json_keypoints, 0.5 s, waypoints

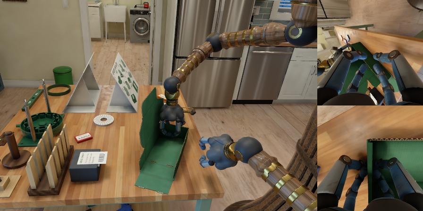R 587 -247 22, -8 2 -100, 86 50 -6, 15, tips 0 -19 171, 16 3 171, 3 16 169, -13 -6 168. L 445 15 120, 21 -73 -65, -72 33 -61, 35, tips 0 27 179, 27 0 180, 0 -27 180, -28 0 179. Base. Camera 663 789 748, 0 -88 -48, -100 -3 5
{"right": {"points": [596.5, -249.0, 141.2, 571.7, -255.6, 22.6, 601.9, -237.9, 20.5], "thumb": [0.0, -18.8, 170.7], "index": [15.7, 3.2, 170.7], "middle": [3.5, 15.9, 169.4], "ring": [-13.0, -6.3, 168.2]}, "left": {"points": [419.7, 102.4, 198.2, 425.5, 24.5, 103.1, 465.1, 6.2, 136.3], "thumb": [0.0, 27.1, 179.0], "index": [27.2, 0.4, 179.8], "middle": [-0.3, -27.3, 179.6], "ring": [-28.5, 0.1, 179.3]}, "base": [0.0, 0.0, 0.000]}

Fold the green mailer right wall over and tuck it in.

{"right": {"points": [594.7, -245.9, 146.4, 544.3, -271.3, 29.3, 630.0, -220.2, 23.9], "thumb": [0.0, -54.0, 177.9], "index": [52.9, -0.1, 177.8], "middle": [0.1, 51.6, 177.6], "ring": [-50.8, -0.7, 177.5]}, "left": {"points": [521.4, 183.6, 192.7, 515.5, 97.7, 108.3, 533.0, 87.1, 121.3], "thumb": [0.0, 11.0, 175.2], "index": [6.3, 0.4, 174.0], "middle": [-0.3, -7.4, 173.8], "ring": [-8.4, 0.1, 173.5]}, "base": [0.1, -0.1, 0.000]}
